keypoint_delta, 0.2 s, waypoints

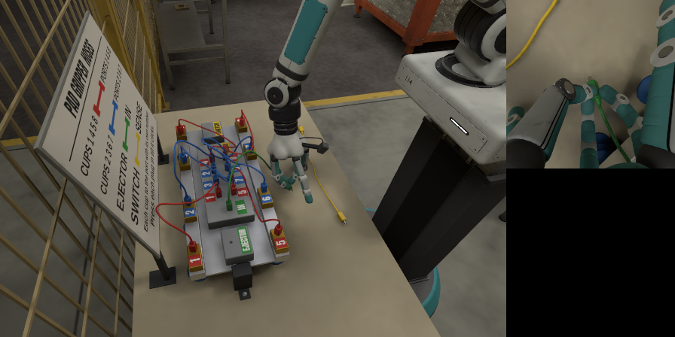R 109 631 550, 14 95 -29, -99 13 -7, 8, tips 0 -1 142, 100 -33 139, 14 12 146, -13 11 146, -99 -32 140. Base. Camera 668, 1 73 69, 100 -1 0

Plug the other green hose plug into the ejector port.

R500492500496501500504500500t500500500i501500499m499500500r501500500l499500500 B500500500
